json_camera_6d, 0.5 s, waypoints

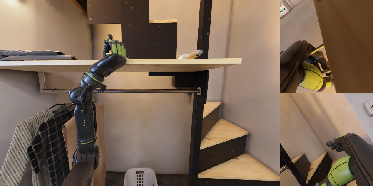R 435 71 25, -21 -4 98, 88 -45 17, 96, tips 15 -12 123, 21 106 124, 4 106 125, -13 107 122, -28 104 102. L -82 -188 335, 4 -100 1, -99 -4 14, 0, tips 17 -26 126, 20 -38 109, 5 -29 80, -8 -25 78, -18 -29 91. Camera 1467, 0 -99 -12
{"right": {"position": [0.435, 0.071, 0.025], "rotation": [-0.429, -0.894, -0.131, 0.878, -0.447, 0.171], "gripper": 0.096, "thumb": [0.015, -0.012, 0.123], "index": [0.021, 0.106, 0.124], "middle": [0.004, 0.106, 0.125], "ring": [-0.013, 0.107, 0.122], "little": [-0.028, 0.104, 0.102]}, "left": {"position": [-0.082, -0.188, 0.335], "rotation": [0.141, 0.015, 0.990, -0.989, -0.040, 0.142], "gripper": 0.000, "thumb": [0.017, -0.026, 0.126], "index": [0.020, -0.038, 0.109], "middle": [0.005, -0.029, 0.080], "ring": [-0.008, -0.025, 0.078], "little": [-0.018, -0.029, 0.091]}}

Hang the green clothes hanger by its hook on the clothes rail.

{"right": {"position": [0.435, 0.071, 0.024], "rotation": [-0.430, -0.893, -0.133, 0.878, -0.448, 0.171], "gripper": 0.096, "thumb": [0.015, -0.012, 0.123], "index": [0.021, 0.106, 0.124], "middle": [0.004, 0.106, 0.125], "ring": [-0.013, 0.107, 0.122], "little": [-0.028, 0.104, 0.102]}, "left": {"position": [-0.106, -0.177, 0.265], "rotation": [0.018, -0.235, 0.972, -0.991, -0.134, -0.014], "gripper": 0.000, "thumb": [0.016, -0.030, 0.123], "index": [0.019, -0.033, 0.105], "middle": [0.005, -0.031, 0.076], "ring": [-0.008, -0.024, 0.078], "little": [-0.016, -0.029, 0.088]}}
